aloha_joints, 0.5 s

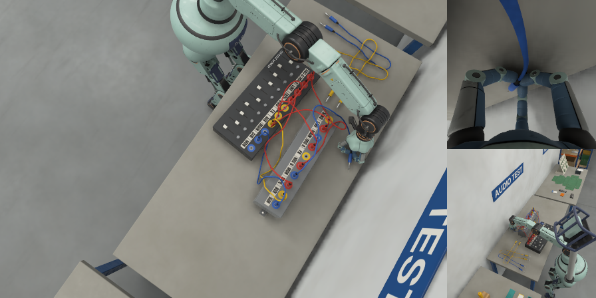R joints 13 72 26 -9 61 -26, 723 -208 856, 19 -20 -96, 95 30 12, 5, tips 0 -15 132, 3 2 131, -9 7 131. Torso joints 277. Base. Camera 433 -694 2143, -11 17 -98, 84 54 0
[0.221, 1.253, 0.457, -0.149, 1.070, -0.447, 0.03, 0.000, -0.015, 0.132, 0.003, 0.002, 0.131, -0.009, 0.007, 0.131, 0.277, 0.000, 0.000, 0.000]

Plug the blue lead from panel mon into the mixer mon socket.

[0.208, 1.203, 0.564, -0.159, 1.020, -0.416, 0.00, 0.000, -0.009, 0.129, -0.002, -0.001, 0.126, -0.003, 0.002, 0.127, 0.277, 0.000, 0.000, 0.000]
